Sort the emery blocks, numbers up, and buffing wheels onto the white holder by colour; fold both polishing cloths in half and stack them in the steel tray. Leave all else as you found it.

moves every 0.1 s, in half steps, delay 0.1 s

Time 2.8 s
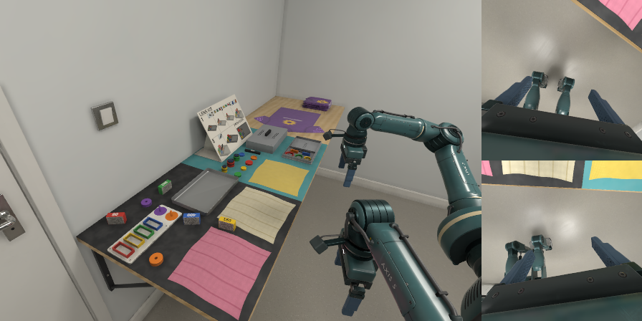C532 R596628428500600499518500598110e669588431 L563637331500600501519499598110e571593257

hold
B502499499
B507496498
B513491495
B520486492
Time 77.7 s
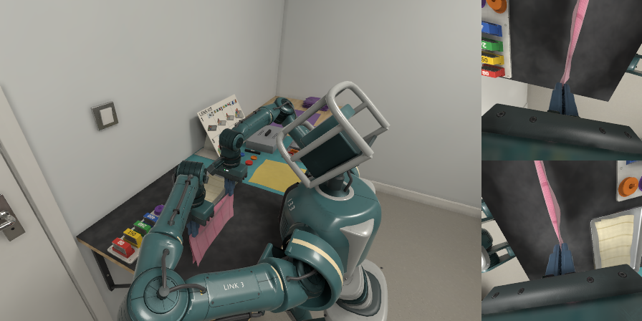C532 R492644423497600501411497546002e541584478 L468643376493600504589508455002e472597296

R458502608504500505500e527524540 L458504608507500512500
R459502610504500505500e523522535 L458504608507500512500
R458502608e521522529 L458504608507498512500
R459502607502500503500e515522524 L457506606507498512500
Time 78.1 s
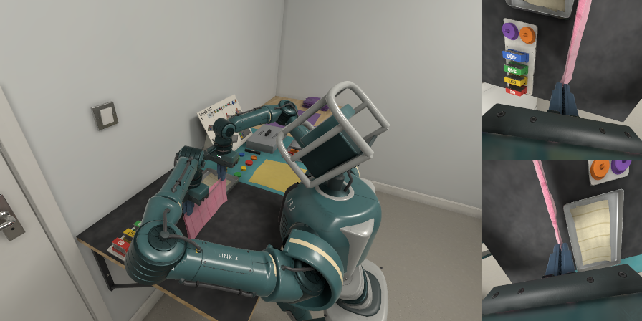C532 R483645446494600503411494545002e547590487 L459643398485599507588517455002e467593317

R459502607504500505500e513520521 L455504608507500512500
R459502610504500505500e506518515 L458504608507500512500
R459502610504500505500 L458504608507500512500
R458500608504500505500 L457504606507500512500
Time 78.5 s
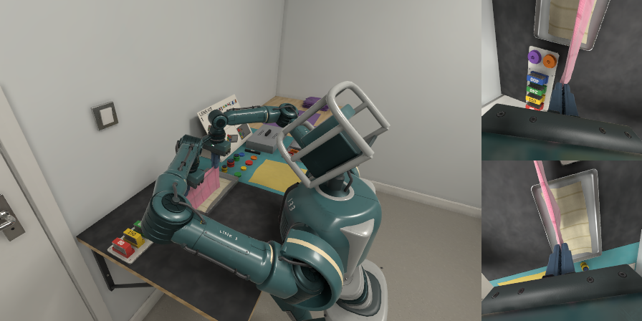C532 R474645469492600504411491545002e550594492 L451644421477597511586526457002e466592337

R459502607504500505500 L457504606508500514500
R459502607504500505500 L455504608508500514500
R460502604504500505500 L457504604507500512500
R465500588e471510484 L462504587506500511500
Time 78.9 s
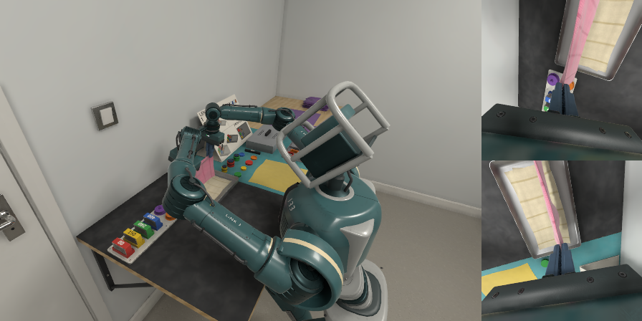C532 R465645491489599505411488545002e547599493 L442644444469594516584535458002e470597358

R473500565502500503500 L471502566504498509500
R484498536 L482502536
R492500516 L489502516501500504500
hold
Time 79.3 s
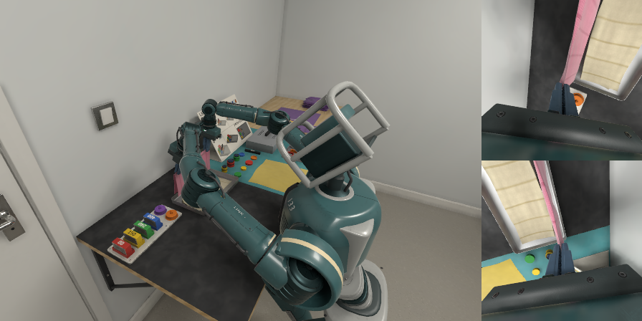C532 R461646503487599506411486544002e542601490 L438644456465592517583539460002e477602374

hold
hold
hold
R504520502501498502500 L503520500501500502500
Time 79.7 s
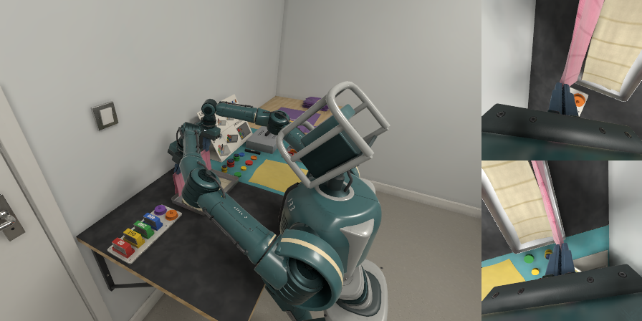C532 R460646504487599506412485544002e541602490 L437644456464592518582540459002e477602374

R510540500 L510540500e491504487
R528548491 L527548490501500502500
R549542479 L545542477
R559544472 L557546470
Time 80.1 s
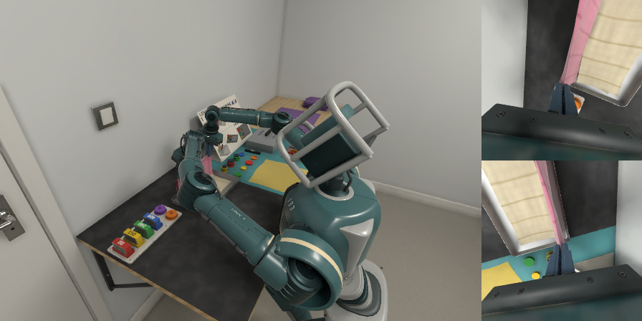C532 R465654502486599507411485543002e546604493 L441652455463591518582541460002e475602372

R559554472e558508532 L559554469
R555562474502500499500 L556562471
R555564474 L554564472e491502484
R554566475 L553566474
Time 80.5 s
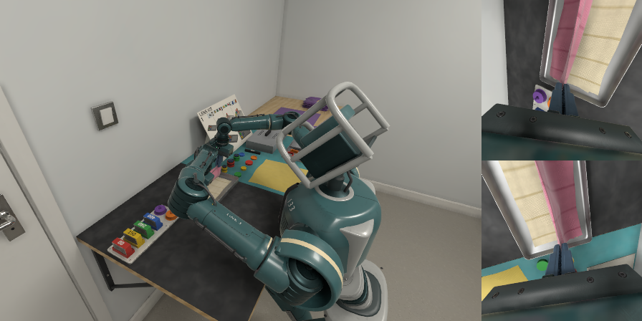C532 R477665496486599508411484543002e558606501 L453664449463591519582542460002e471602365

R551566478 L549564476
R541558482 L542556479
R529544486500500500518 L530542483500500500518
R517524493 L517524490
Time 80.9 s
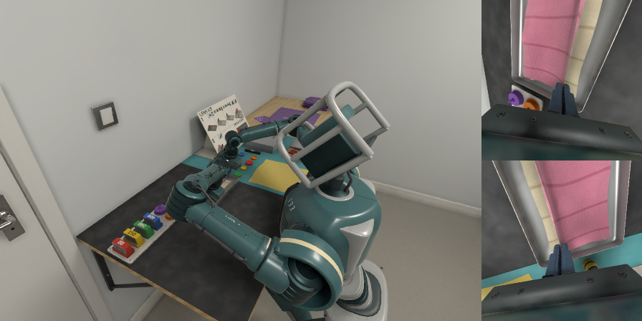C532 R487678491486599507411484543002e566611505 L463677444463591518582542460003e469604363

R506508495
hold
R500500500
hold
L500500500
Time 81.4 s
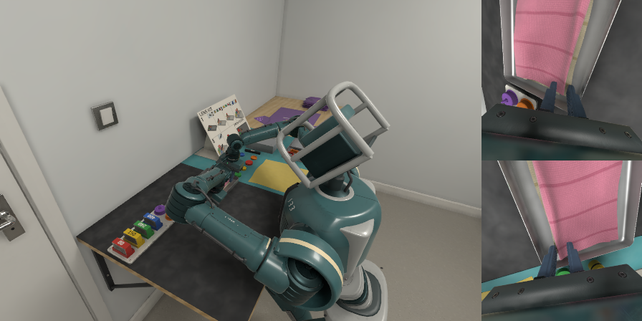C532 R488680491486599507411484543020e567612505 L464679443463591518582542460020e469605363

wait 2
R502478499 L503478498
R507452500500500500540e512478499 L510454493500500500540e506468488
R526432498500500500540e530472500 L521432477500500500540
R547426500500500500540 L532426462500500500540
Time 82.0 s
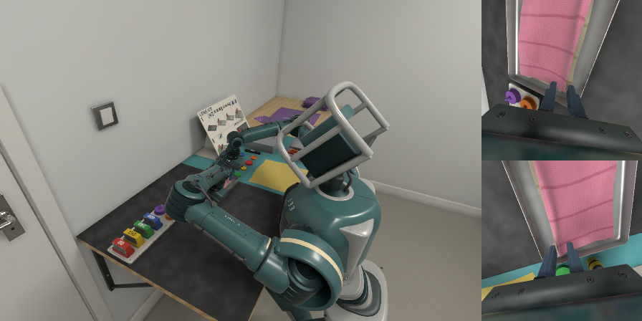C532 R488675491486599507411484543022e568610505 L465674442463591519582542460026e469602362

R571428502500500500539 L540428443500500500535
R590436504 L547434428
R595440504 L547438423
R592444504 L545444427e508456440
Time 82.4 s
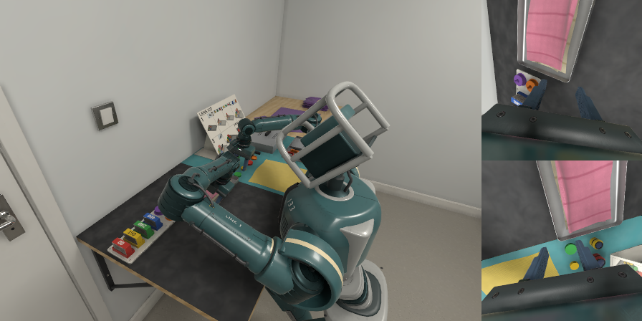C532 R502660491486599507411484543058e583607507 L473659431463591519582542460062e470592352

R574456503 L538456440
R551470502 L526468458
R526486501 L513484478
R508496501
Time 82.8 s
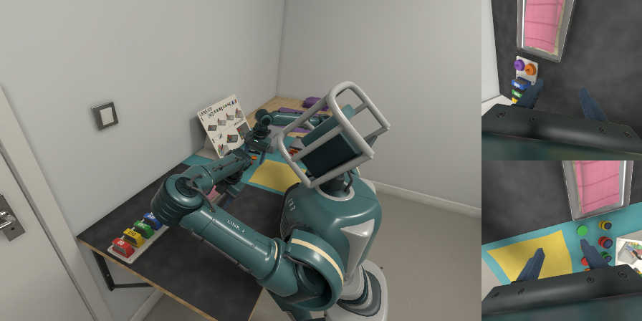C532 R518650492486599507411484543070e597611507 L482649418463591519581542460070e471585341

hold
R500500500
hold
hold
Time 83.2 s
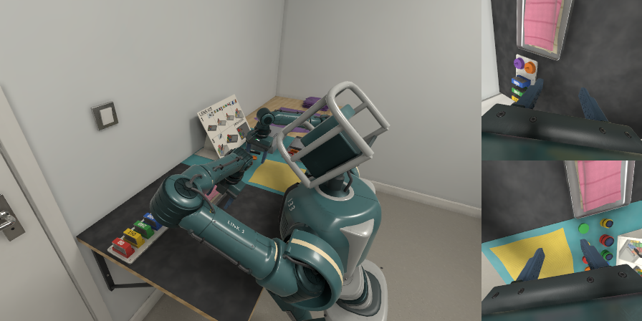C532 R519650492486599507411484543070e598611507 L482648417463591519582542460070e471584340

hold
hold
hold
hold
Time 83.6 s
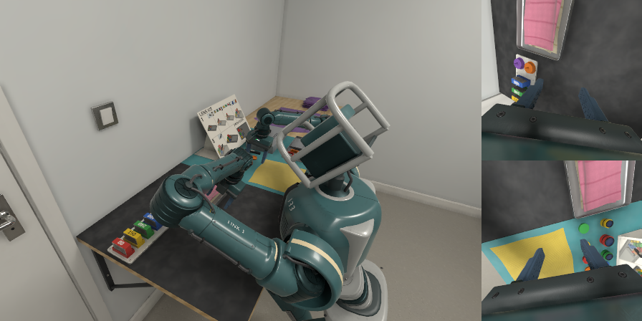C532 R519650492486599507411485543070e598611507 L482649417463591518582541460070e471584340

hold
hold
hold
hold
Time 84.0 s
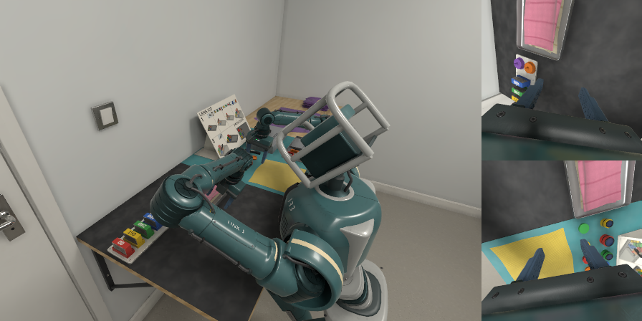C532 R519650492486599507411485543070e598611507 L482649417463591519582541460070e471584340

done
